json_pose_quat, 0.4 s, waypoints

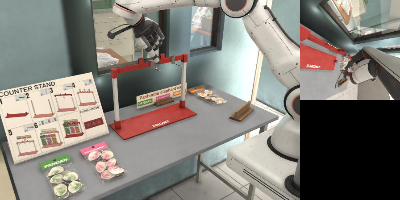R 671 125 352, -33 -45 -83, 86 -51 -6, 0, tips 30 51 177, 31 85 180, 8 50 102, -13 47 96, -28 48 88. Base. Camera -327 810 722, 76 -49 -43, -54 -84 -1
{"arm": {"position": [0.671, 0.125, 0.352], "rotation": [0.116, 0.828, 0.480, -0.267], "gripper": 0.000, "thumb": [0.030, 0.051, 0.177], "index": [0.031, 0.085, 0.180], "middle": [0.008, 0.050, 0.102], "ring": [-0.013, 0.047, 0.096], "little": [-0.028, 0.048, 0.088]}, "base": [0.000, 0.000, 0.000]}

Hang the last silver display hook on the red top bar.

{"arm": {"position": [0.735, 0.212, 0.363], "rotation": [0.188, 0.687, 0.664, -0.228], "thumb": [0.031, 0.060, 0.175], "index": [0.030, 0.077, 0.177], "middle": [0.008, 0.051, 0.103], "ring": [-0.013, 0.047, 0.095], "little": [-0.026, 0.048, 0.088]}}
